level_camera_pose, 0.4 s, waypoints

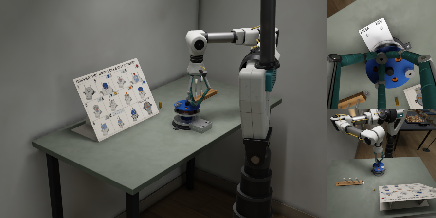R 155 917 2192, 0 100 0, -99 0 10, 19, tips 0 -16 198, 14 8 198, -13 8 199. Base. Camera 1043, 0 40 92, 100 -1 0
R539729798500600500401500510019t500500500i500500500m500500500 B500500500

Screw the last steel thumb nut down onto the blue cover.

R539732798500600500401500510004t500507498i486493494m510497497
